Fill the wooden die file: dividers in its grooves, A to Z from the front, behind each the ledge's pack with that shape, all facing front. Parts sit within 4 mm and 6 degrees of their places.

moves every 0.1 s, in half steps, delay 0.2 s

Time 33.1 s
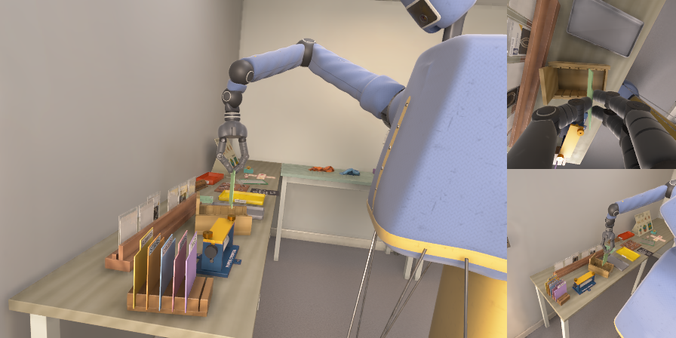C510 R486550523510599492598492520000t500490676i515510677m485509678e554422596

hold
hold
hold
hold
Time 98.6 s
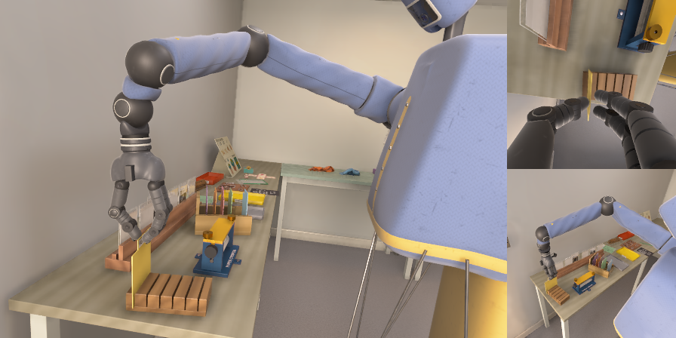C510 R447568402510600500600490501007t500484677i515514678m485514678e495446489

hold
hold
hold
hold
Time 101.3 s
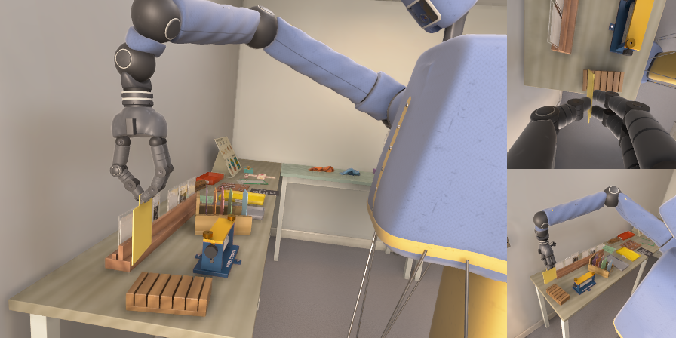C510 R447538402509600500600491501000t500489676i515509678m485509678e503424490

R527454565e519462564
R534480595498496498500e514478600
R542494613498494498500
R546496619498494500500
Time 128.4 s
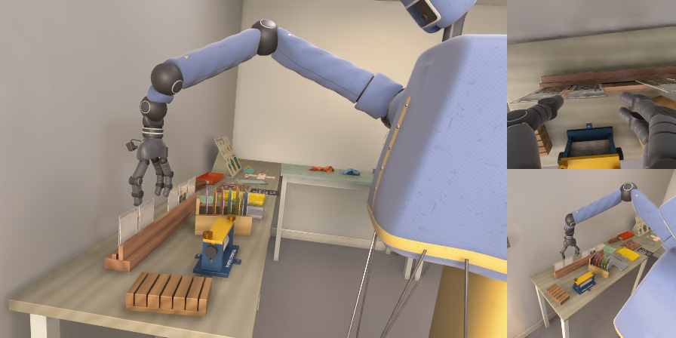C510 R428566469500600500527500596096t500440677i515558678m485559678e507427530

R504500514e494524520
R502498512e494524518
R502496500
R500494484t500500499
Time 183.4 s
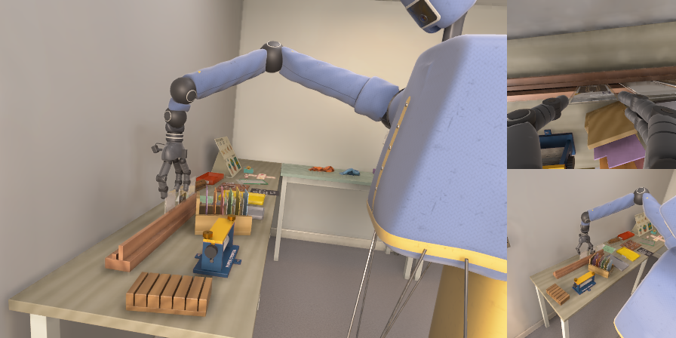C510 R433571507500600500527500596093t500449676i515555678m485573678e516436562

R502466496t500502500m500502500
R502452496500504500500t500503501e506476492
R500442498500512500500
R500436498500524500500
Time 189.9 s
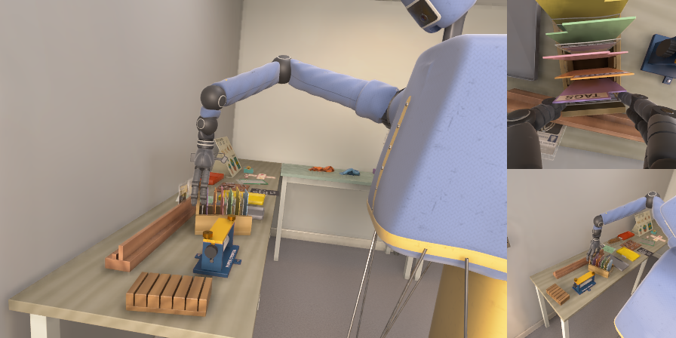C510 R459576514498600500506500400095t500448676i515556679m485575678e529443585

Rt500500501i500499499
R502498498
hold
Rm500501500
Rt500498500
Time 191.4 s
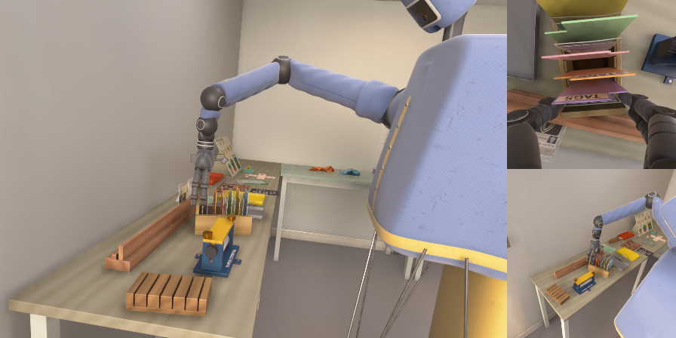C510 R459576514498600500506500400102t500442677i515555678m485578678e529444585

Rt500498500
Rt500498500
R502498496t500498500
R502498492t500498500
R502494490t500498500
R502474492t500498500
R502454496t500497500
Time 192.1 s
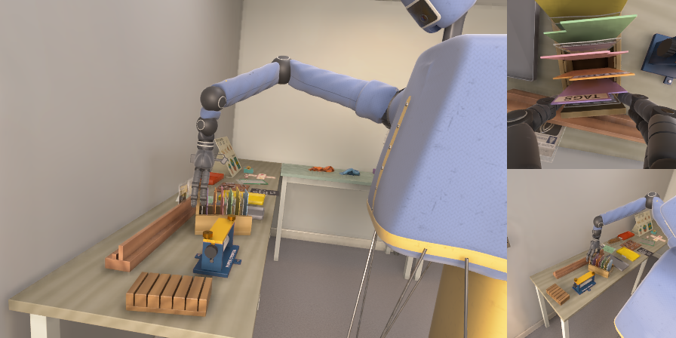C510 R459576513498600500506500400105t500439677i515555678m485578678e529444584

R504444498
R504450498t500497500e512472498
R500466498
R500484496
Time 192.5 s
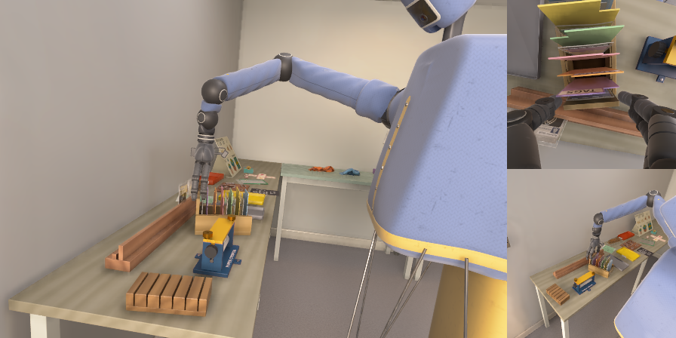C510 R459567513498600499506500400108t500436677i515555678m485578678e532438585

hold
hold
hold
R502496498
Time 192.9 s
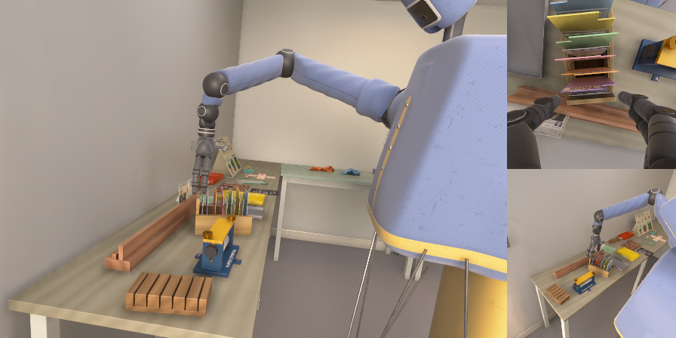C510 R459565513498600500506500400109t500435677i515555678m485578678e532437584

R502492498t500503499i500504500m500496500
R500476498t500504499m500488500
R498460500
R482456512500506500500m500488500
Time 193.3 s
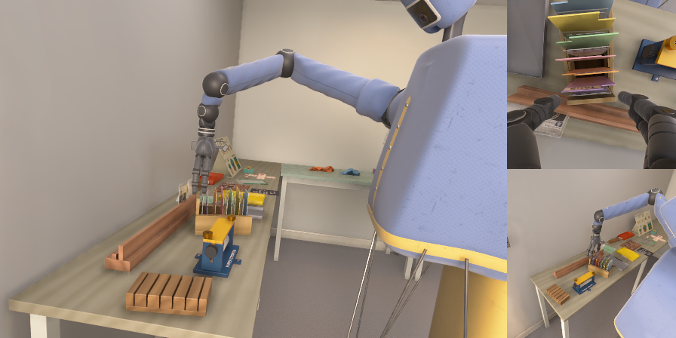C510 R459564513498600500506500400108t500436677i515556678m485576678e532436584

R463464529500514500500m500490500
R437480551500524498500t500501500m500495500e490502490
R417492570502530498500t500497500m500501500
R413500572502530498500t500502500i500497500m500498500
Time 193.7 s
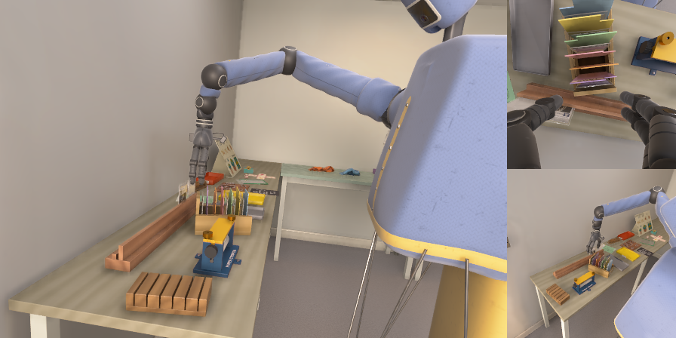C510 R453556518498600499499499400099t500439676i515559678m485562678e533433584

R421506566502528500500t500501500i500501500
R447522545502520500500t500505500i500497500m500496500
R472534525502512502500t500501500i500501500m500498500e480530492
R490528508502506502500e488520496
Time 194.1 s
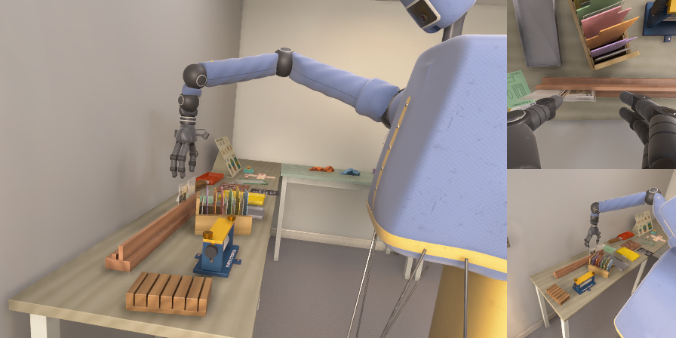C510 R434558534501600500476500403096t500440676i515558678m485560678e528438581

R496510500
R500500498t500499500
hold
hold
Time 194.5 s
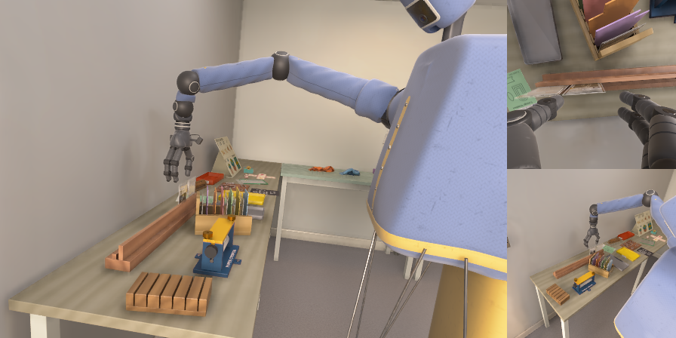C510 R433562535500600500474500404096t500440676i515558678m485559678e526440580

hold
hold
hold
hold
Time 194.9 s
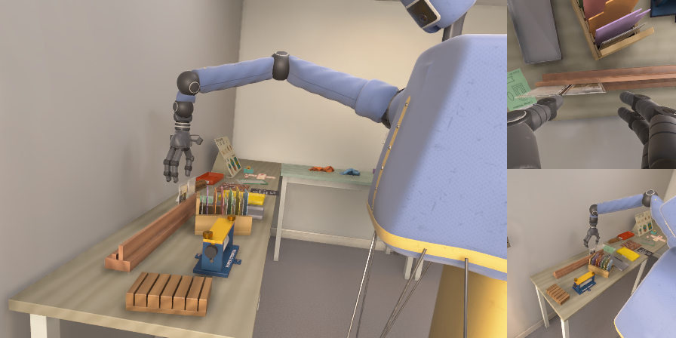C510 R433562535500600500474500404096t500440676i515558678m485559678e526440580

R506508500
R508518502500502500500
R506518502
R502512498
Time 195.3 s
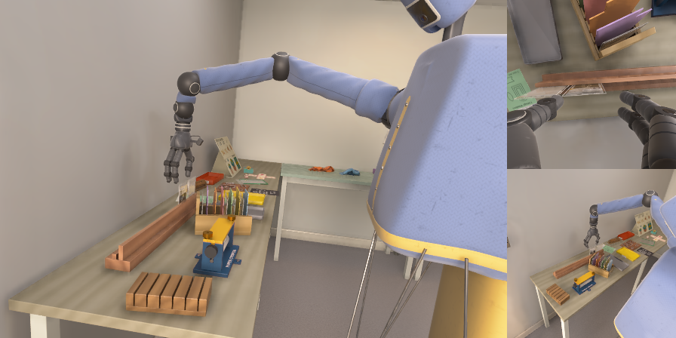C510 R433565536500600500473500404096t500440676i515558678m485559678e527442581

R500508492
R500508486
R500506482t500501501
R500506480
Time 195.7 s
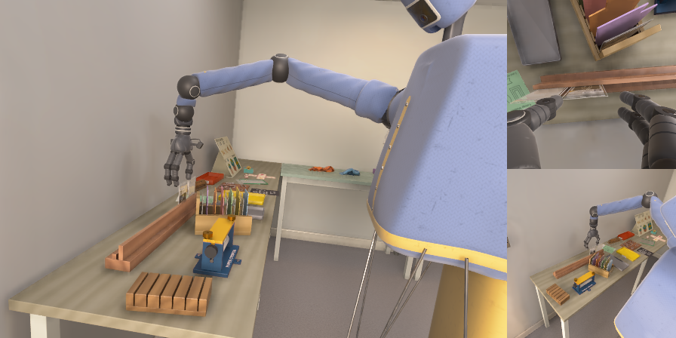C510 R433566535500600501473501404098t500438676i515558678m485559678e525443580

R500506480t500502501
R502504480
R502498494t500503501
R502494510
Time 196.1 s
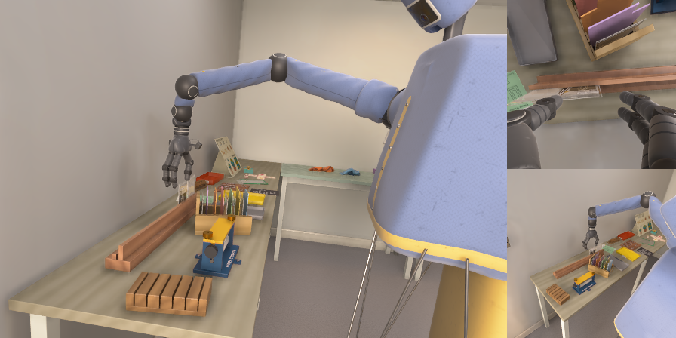C510 R433567531500600502473502404097t500439676i515558678m485559678e524443578

R504492512
R504494504
hold
hold
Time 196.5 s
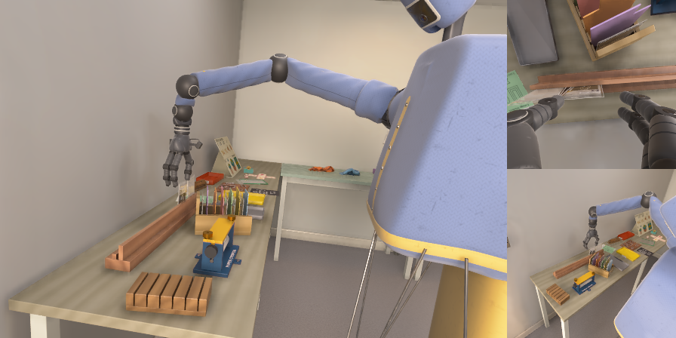C510 R433566533500600501473501404095t500441677i515558678m485559678e525443580

R502494498t500499499
R502490502
R502486506
R502484506t500499500e504494500
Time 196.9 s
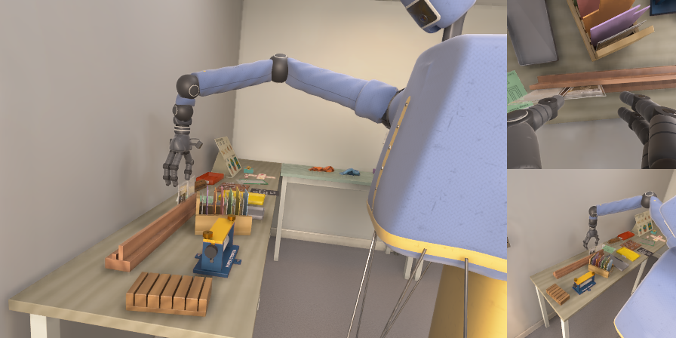C510 R433565533500600500473500404095t500441677i515558678m485559678e526443580

R502486502e502494498
hold
hold
hold
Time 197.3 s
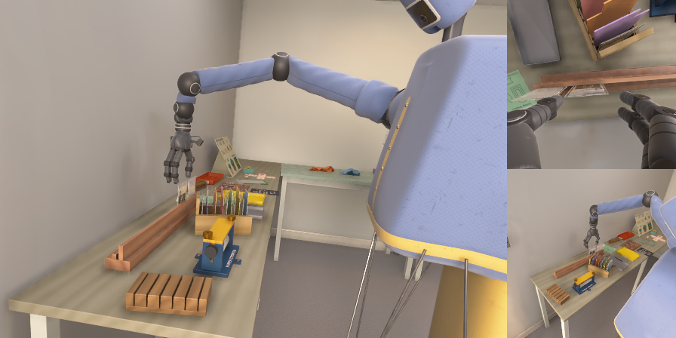C510 R433563534500600500473500404096t500440677i515558678m485559678e527441580

R502498498
hold
hold
R504502500
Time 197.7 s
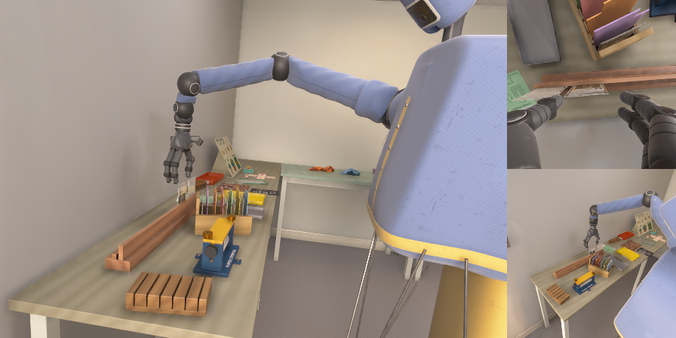C510 R433563534500600500473500404096t500440677i515558678m485559678e526441580

R504506502498498500500
R504510502
R502512498
R500508490
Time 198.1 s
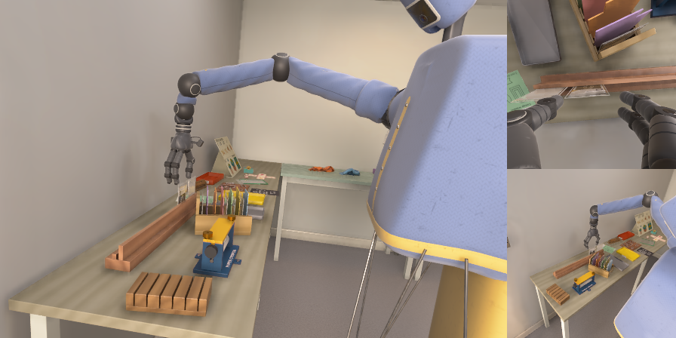C510 R434565535500600499474499404096t500440677i515558678m485559678e527442581

R500502484
R500496480
R502496484
R502492498
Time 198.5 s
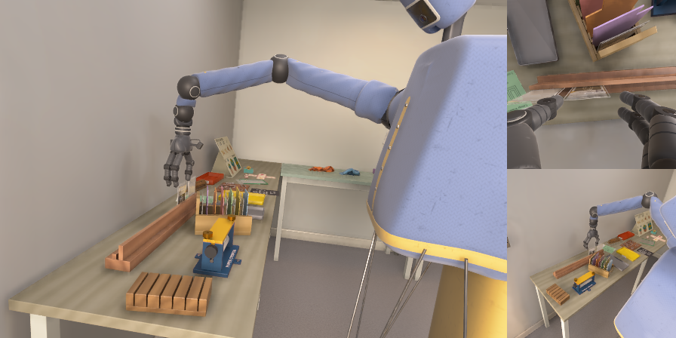C510 R433566533500600499474499404096t500440677i515558678m485559678e526443580

R502486510
R502486510
R502492504
hold
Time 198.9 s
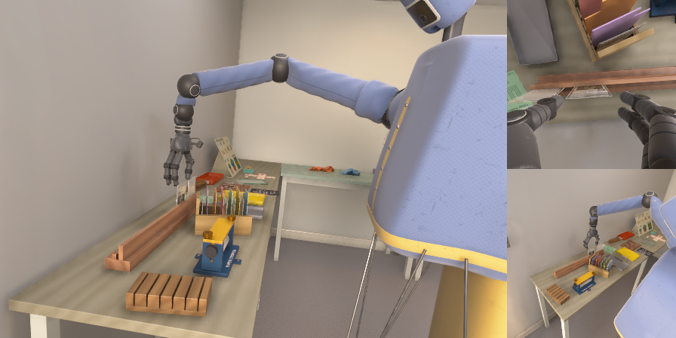C510 R433565534500600499474499404096t500440677i515558678m485559678e527442581

hold
R502498502502502500500
R502498506
R502508504
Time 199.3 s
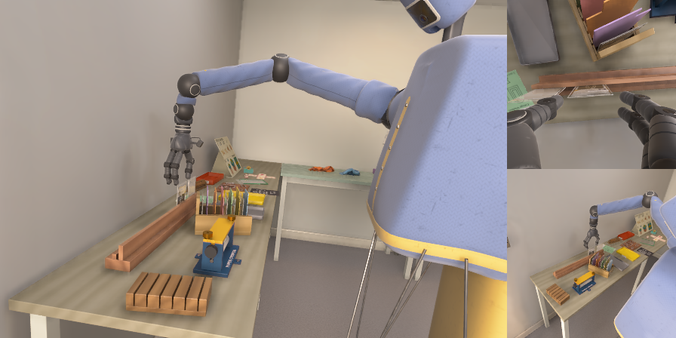C510 R433565534500600500473500404096t500440677i515558678m485559678e526442581

R502520500
R502526498
R500522498e494512498
R500512498
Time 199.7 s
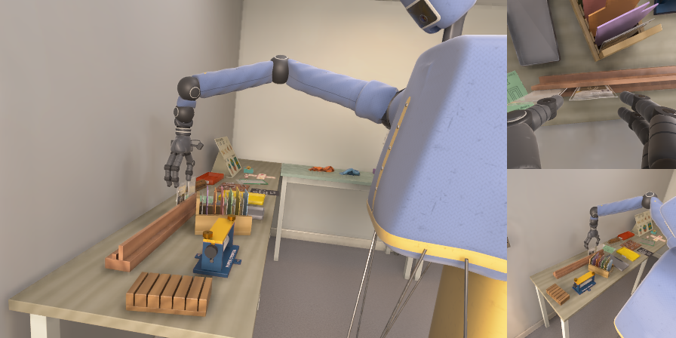C510 R433569535500600500473500404096t500440677i515558678m485559678e526445581

R502502496
hold
hold
hold
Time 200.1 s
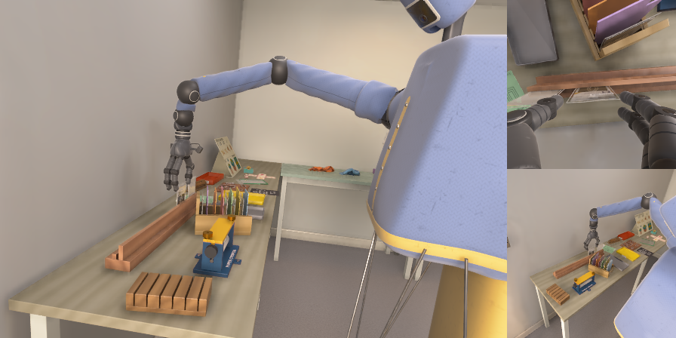C510 R433571535500600500473500404096t500440677i515558678m485559678e525445581

hold
hold
R502498498
Rt500507500i500496500m500506499
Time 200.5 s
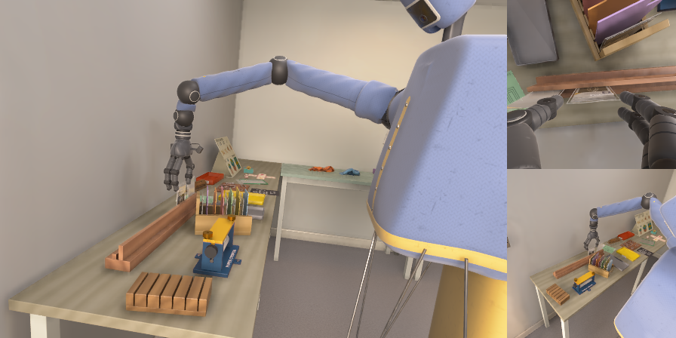C510 R433571535500600500473500404096t500440677i515558678m485559678e525445581

hold
Rt500507500
Rm500504500
Rm500503500
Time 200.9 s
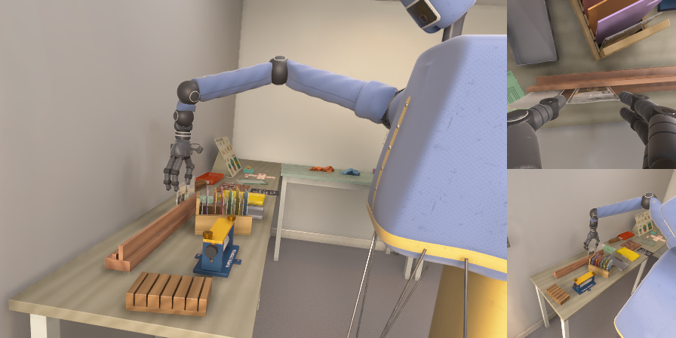C510 R433571535500600500473500404091t500447677i515555678m485565677e525445581

Rt500502500m500503500
Rt500503500m500503500
Rt500504500i500499501
Ri500498501
Rt500504499m500502500
Rt500502499
Ri500496500
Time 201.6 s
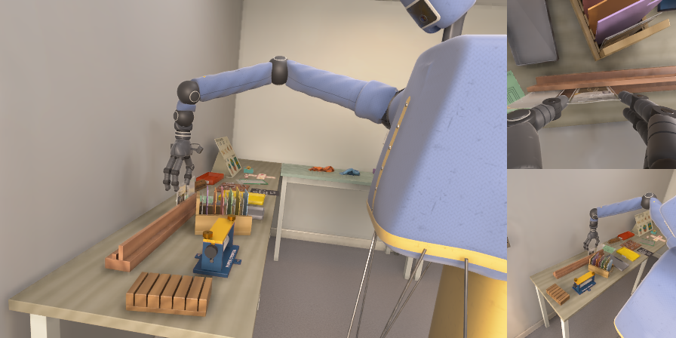C510 R433571535500600500473500404090t500449677i515556679m485569678e525445581

Rt500500499m500502500
R502496498t500500501i500497500
R502492498t500500501i500497500
R502486498
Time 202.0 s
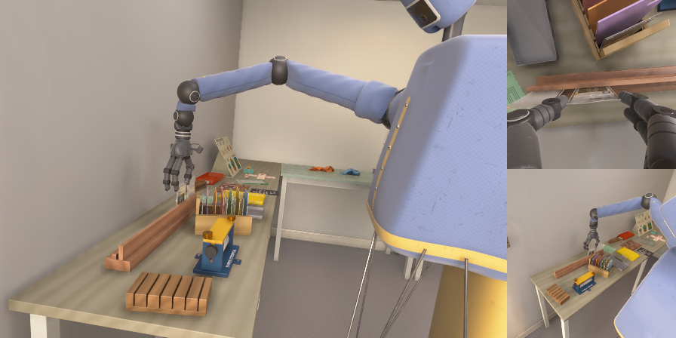C510 R433571535500600500473500404092t500448676i515555679m485570678e525445581

R502476496t500502501i500498500
R502460496i500499499m500501500
R502444498t500504499
R502426496500496500500
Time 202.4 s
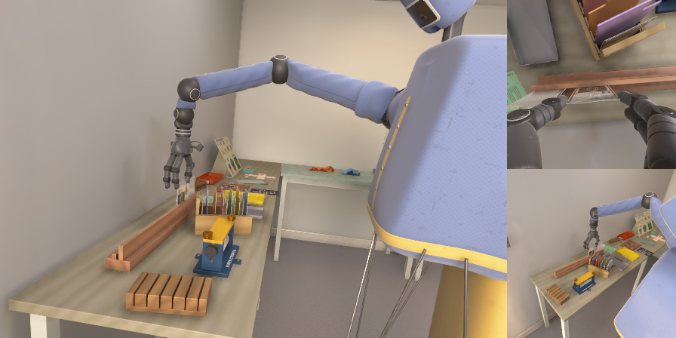C510 R434566535500600500473500404092t500448677i515555678m485571678e526443581

R504412494500492500500e514454492
R512402492500488500500e520446492
R526404485500486500500e524448496
R546414477500482500500e532450503
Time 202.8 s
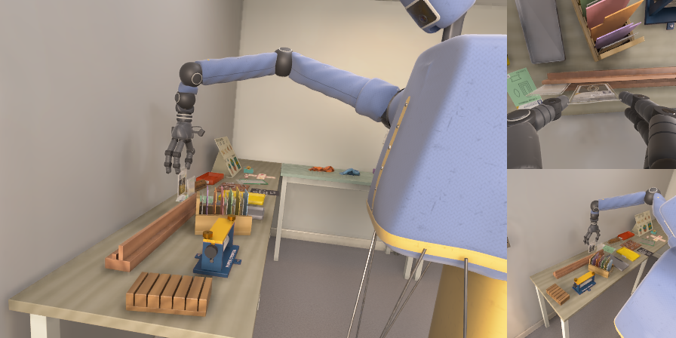C510 R434549535499600500478500402091t500450676i515557678m485571678e531433581

R563428469502480498500
R583448460502478498500
R595470454500480498500
R599490452498482498500e539488529
